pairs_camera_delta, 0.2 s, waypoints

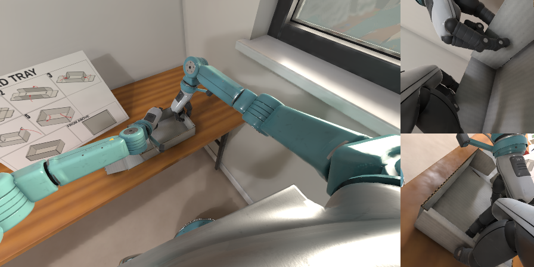R -66 -69 642, 16 50 85, -86 49 -12, 0, tips 16 37 123, 16 60 123, 7 45 63. L -194 -59 645, -19 7 98, -30 95 -13, 54, tips 3 -1 123, 12 -95 125, 6 -43 74. Base. Camera 527, 0 -57 -82

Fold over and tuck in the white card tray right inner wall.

R: position x=-2 y=-2 z=+0 rotation rx=-4.0 ry=-6.1 rz=+4.3 grip=-1 thumb thumb_x=+1 thumb_y=+8 thumb_z=-3 index index_x=+1 index_y=-6 index_z=-1 middle middle_x=+0 middle_y=+0 middle_z=+0 | L: position x=+0 y=+9 z=+13 rotation rx=+0.3 ry=+0.8 rz=-0.2 grip=-2 thumb thumb_x=+13 thumb_y=+0 thumb_z=+1 index index_x=+2 index_y=+5 index_z=+1 middle middle_x=+0 middle_y=+0 middle_z=-1 | base forward=+0 left=+0 turn_left=+0.0
